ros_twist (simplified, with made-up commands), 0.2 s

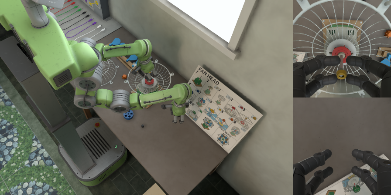R 398 -461 98, 0 1 -100, 56 83 1, 36, tips 19 -26 147, 18 26 146, -18 26 147, -18 -26 147. L 416 -194 196, 13 1 -99, -2 100 0, 8, tips 19 13 129, 18 -11 128, -18 -16 130, -18 15 130. Base. Camera -165 -854 1350, 35 40 -84, 75 -66 0

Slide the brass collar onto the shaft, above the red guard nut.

right_twist: {linear: {x: 0.000, y: 0.000, z: 0.000}, angular: {x: 0.00, y: 0.00, z: 0.00}}
right_gripper: {position: 0.036}
right_thumb: {thumb_x: 0.000, thumb_y: 0.000, thumb_z: 0.000}
right_index: {index_x: 0.000, index_y: 0.000, index_z: 0.000}
right_middle: {middle_x: 0.000, middle_y: 0.000, middle_z: 0.000}
right_ring: {ring_x: 0.000, ring_y: 0.000, ring_z: 0.000}
left_twist: {linear: {x: 0.003, y: -0.003, z: -0.064}, angular: {x: 0.01, y: -0.15, z: 0.00}}
left_gripper: {position: 0.008}
left_thumb: {thumb_x: 0.000, thumb_y: 0.000, thumb_z: 0.000}
left_index: {index_x: 0.000, index_y: 0.000, index_z: 0.000}
left_middle: {middle_x: 0.000, middle_y: 0.000, middle_z: 0.000}
left_ring: {ring_x: 0.000, ring_y: 0.000, ring_z: 0.000}
cmd_vel: {linear: {x: 0.000, y: 0.000}, angular: {z: 0.00}}
